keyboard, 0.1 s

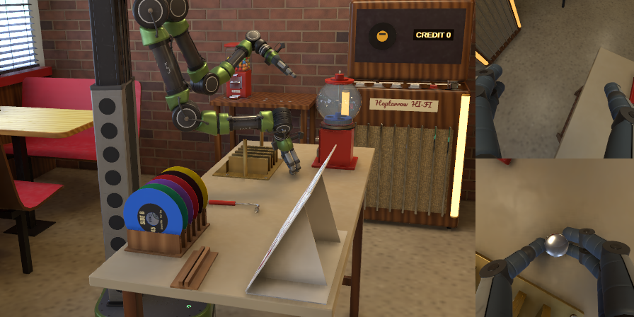R 201 665 2098, 32 94 11, 32 0 -95, 20, tips 0 -18 144, 12 18 146, -12 19 146. L 242 378 2675, 74 67 8, 11 0 -99, 126, tips 0 74 145, 12 -72 147, -12 -72 147. Base. Camera 690, 0 28 96, 100 2 0

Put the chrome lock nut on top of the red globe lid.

R> d1 r16 w2 x15
